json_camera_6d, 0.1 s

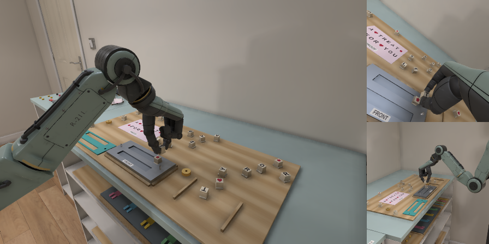R -62 69 555, -2 94 35, 69 -24 68, 3, tips 20 39 148, 21 71 150, 8 53 85, -13 49 75. Base. Camera 1220, -1 -92 -40
{"arm": {"position": [-0.062, 0.069, 0.555], "rotation": [-0.722, -0.252, 0.644, 0.692, -0.240, 0.681], "gripper": 0.003, "thumb": [0.020, 0.039, 0.148], "index": [0.021, 0.071, 0.150], "middle": [0.008, 0.053, 0.085], "ring": [-0.013, 0.049, 0.075]}, "base": [0.000, 0.000, 0.000]}

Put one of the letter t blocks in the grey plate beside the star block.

{"arm": {"position": [-0.087, 0.076, 0.569], "rotation": [-0.707, -0.267, 0.655, 0.706, -0.213, 0.675], "gripper": 0.000, "thumb": [0.020, 0.042, 0.148], "index": [0.022, 0.068, 0.150], "middle": [0.008, 0.053, 0.085], "ring": [-0.013, 0.049, 0.075]}, "base": [0.000, 0.000, 0.000]}
